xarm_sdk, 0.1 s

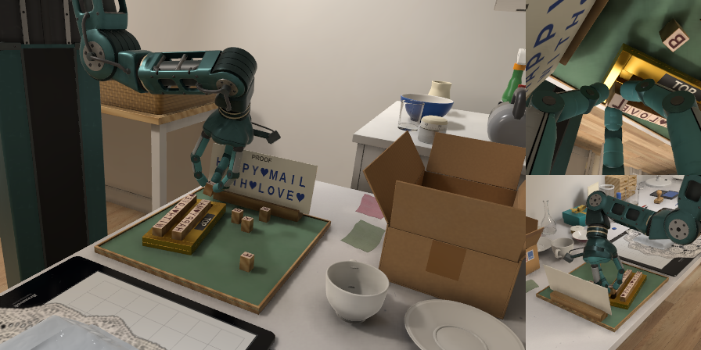R 326 128 75, -21 -13 -97, 40 -92 4, 15, tips 0 -14 152, 15 8 153, -14 8 153. Base. Camera 923 -443 399, -60 72 -35, 75 65 8
arm.set_servo_cartesian([325.5, 127.5, 74.9, 177.9, 14.0, 22.9])
arm.set_gripper_position(87)
arm.move_thumb(0.0, -14.1, 152.5)
arm.move_index(14.7, 8.5, 153.2)
arm.move_middle(-14.4, 8.3, 153.1)
base.move(0.0, 0.0, 0.0)

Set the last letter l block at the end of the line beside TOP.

arm.set_servo_cartesian([326.5, 126.0, 70.8, 177.9, 13.9, 23.2])
arm.set_gripper_position(2)
arm.move_thumb(0.0, -13.8, 152.6)
arm.move_index(-0.8, -0.5, 144.8)
arm.move_middle(0.5, 0.4, 145.2)
base.move(-0.2, 0.0, 0.0)
